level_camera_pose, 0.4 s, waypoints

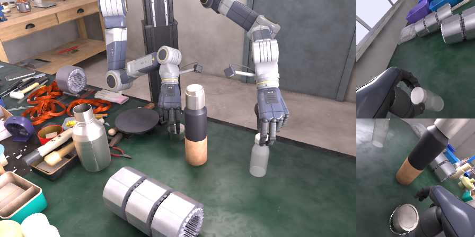R -39 584 872, 0 100 0, -3 0 -100, 89, tips 15 -5 124, 24 99 126, 6 99 125, -10 40 66, -22 39 60. L 214 506 661, 0 100 -1, -3 1 100, 32, tips 15 -23 124, 24 -70 125, 6 -70 125, -10 -43 56, -22 -42 51. Camera 646, -3 55 84, 100 5 0
R490646468500600500497500400089t500500500i500500500m500500500r500500500l500500500 L554626415500600499497501600032t500500500i500500500m500500500r500500500l500500500

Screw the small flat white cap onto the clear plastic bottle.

R490654468501600500497500400080t500506500i499495500m500494500r500501499 L553627415500600500497500600017t501491498i500505498m500504498l501501501
